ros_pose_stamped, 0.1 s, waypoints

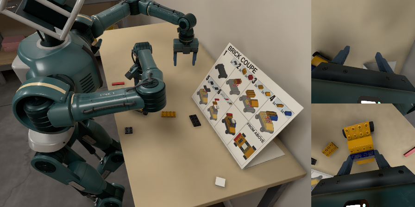R 315 119 934, 0 1 -100, -89 46 0, 63. L 503 282 972, 1 1 -100, 100 2 1, 78. Base. Camera 376 -737 1661, -1 73 -69, 100 1 -1
right_pose: {position: {x: 0.3154, y: 0.1194, z: 0.9337}, orientation: {x: -0.520, y: 0.854, z: 0.002, w: 0.001}}
right_gripper: {position: 0.0625}
left_pose: {position: {x: 0.5025, y: 0.2816, z: 0.9724}, orientation: {x: -0.699, y: -0.715, z: -0.006, w: 0.001}}
left_gripper: {position: 0.0778}
base: {forward: 0.0000, left: 0.0000, turn_left: 0.000}

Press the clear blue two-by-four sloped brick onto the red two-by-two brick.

right_pose: {position: {x: 0.3154, y: 0.1194, z: 0.9257}, orientation: {x: -0.516, y: 0.857, z: -0.004, w: 0.003}}
right_gripper: {position: 0.0536}
left_pose: {position: {x: 0.5025, y: 0.2812, z: 0.9727}, orientation: {x: -0.701, y: -0.713, z: -0.003, w: 0.001}}
base: {forward: -0.0004, left: -0.0001, turn_left: 0.000}
